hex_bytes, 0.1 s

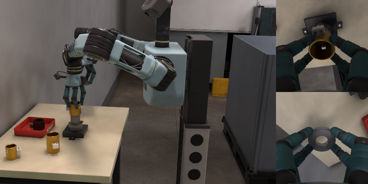R -245 417 1581, 0 100 0, -67 0 -74, 29, tips 19 -23 131, 19 23 130, -19 25 130, -19 -25 130. L -254 462 1380, 0 100 0, 26 0 97, 25, tips 20 19 129, 19 -21 130, -19 -23 130, -19 22 131. Base. Camera 1450, 1 28 96, 100 -3 0

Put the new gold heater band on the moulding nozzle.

800800800800800800DF6800800800800800800800800800800800800802800820800800800E907FE80380E800800800800800800800800800800800800
